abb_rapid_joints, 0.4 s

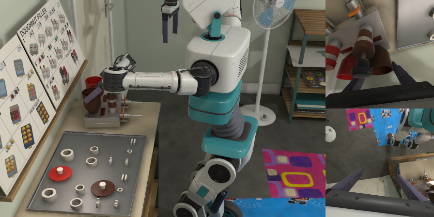R joints -13 130 25 109 -51 84 -150, 382 -336 297, 0 0 -100, 0 100 0, 128. L joints 96 32 -106 109 45 -77 96, 590 138 150, 70 11 -71, -15 99 0, 86. Torso joints 353. Base. Camera -351 1618 1128, 31 -79 -52, -93 -37 1
T_ROB_R: MoveAbsJ [-13.1,130.1,24.6,108.7,-50.9,84.0,-149.9], vmax, fine, tool0;
T_ROB_R: g_MoveTo 128.0;
T_ROB_L: MoveAbsJ [96.2,32.1,-105.6,109.4,44.7,-77.4,96.2], vmax, fine, tool0;
T_ROB_L: g_MoveTo 86.2;
Set_torso [353.5];
Set_base [0.0,0.0,0.0];

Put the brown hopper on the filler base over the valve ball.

T_ROB_L: MoveAbsJ [95.6,32.0,-105.7,109.4,44.0,-77.3,96.5], vmax, fine, tool0;
T_ROB_L: g_MoveTo 102.2;
